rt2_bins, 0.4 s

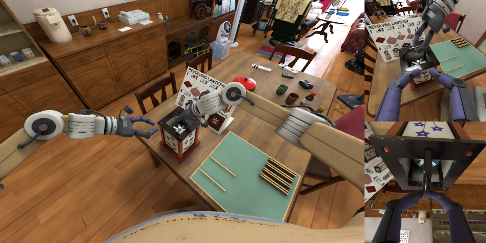R 530 -71 998, 49 40 -77, -62 78 1, 7, tips 0 -11 145, 0 13 145. L 443 52 1053, 28 -78 -56, -94 -34 0, 16, tips 0 17 146, 0 -16 147. Base. Head -9 51. Camera 92 -11 1506, 62 -10 -78, -16 -99 0

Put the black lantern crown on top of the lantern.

0 128 128 123 128 128 128 255 128 128 128 128 128 128 128 128 128 128 128 128 222 128 128 128 128 128 128 128 128 128 128 128
